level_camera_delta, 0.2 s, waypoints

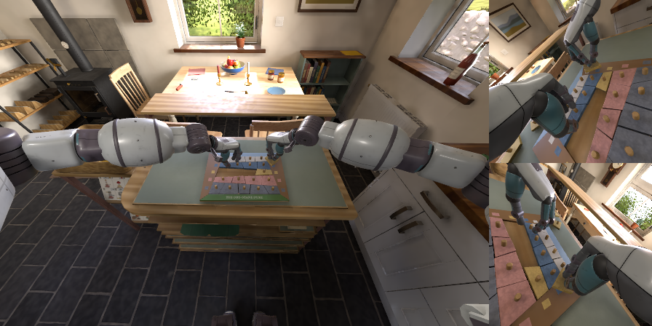R 138 575 552, -3 100 3, -60 -4 80, 0, tips 22 46 153, 34 62 155, 10 68 155. L -61 580 521, 5 100 5, -65 8 -76, 26, tips 21 -35 153, 33 -81 154, 9 -82 154. Base. Head 0 49. Camera 662, 0 75 66, 100 0 0

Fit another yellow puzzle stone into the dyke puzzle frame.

R436499487501521500501t500507498i499498499m500496498 L474500558500507500501t500500500i500500500m500500500 B500500500 E500499
